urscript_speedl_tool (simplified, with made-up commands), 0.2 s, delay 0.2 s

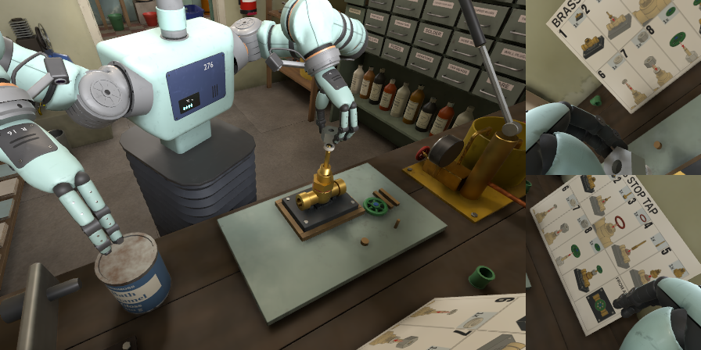R -201 238 207, 0 100 0, 77 0 -63, 81, tips 13 -10 103, 18 89 104, 3 90 105. L 126 294 458, 0 100 0, -64 0 77, 26, tips 13 -19 104, 20 -57 105, 6 -58 105. Base. Camera 533, -1 66 75, 100 2 0

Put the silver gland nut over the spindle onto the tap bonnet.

right: speedl(in_tool([0.000, 0.000, 0.000, 0.00, 0.00, 0.00]), a=5)
right: rq_move(0)
right: set_thumb([0.000, 0.000, 0.000])
right: set_index([0.000, 0.000, 0.000])
right: set_middle([0.000, 0.000, 0.000])
left: speedl(in_tool([0.001, 0.000, 0.038, 0.00, 0.00, 0.00]), a=5)
left: rq_move(222)
left: set_thumb([0.001, -0.007, -0.004])
left: set_index([0.000, 0.000, 0.000])
left: set_middle([0.002, 0.003, -0.006])
set_base([0.000, 0.000, 0.00])
